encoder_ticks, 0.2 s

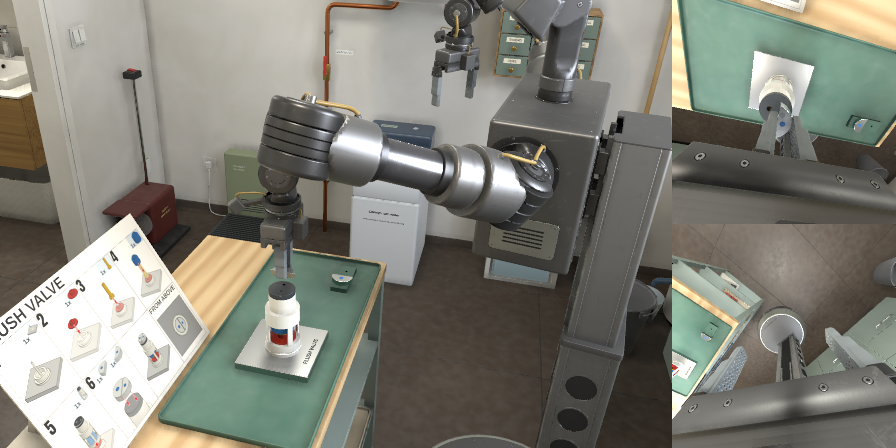R joints 157 50 -113 141 -77 49 -154, 314 -309 383, 0 0 -100, -48 -88 0, 110. L joints 121 46 -123 121 -71 14 -10, 453 328 197, 0 -1 -100, 16 -99 1, 19. Torso joints 789. Camera -42 1214 838, 35 -81 -47, -91 -41 2
3830,2615,759,3649,1172,2603,298,110,3429,2572,651,3423,1239,2203,1937,19,789

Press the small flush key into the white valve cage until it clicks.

3831,2614,760,3651,1174,2604,301,110,3417,2572,650,3423,1245,2190,1938,0,789
